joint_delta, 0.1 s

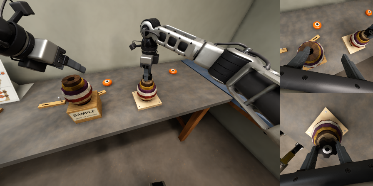R joints 88 16 -74 64 -99 102 -20, 550 -93 180, 0 0 -100, 92 -40 0, 45. L joints 67 52 -34 126 -109 99 37, 451 196 297, 60 -23 -77, -36 -93 0, 82. Torso joints 403. Base. Head -6 43. Camera 122 -9 461, 73 -8 -68, -10 -99 0

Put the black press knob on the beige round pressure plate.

R496495507493492503747489 L500500500499500500500500 B500500500
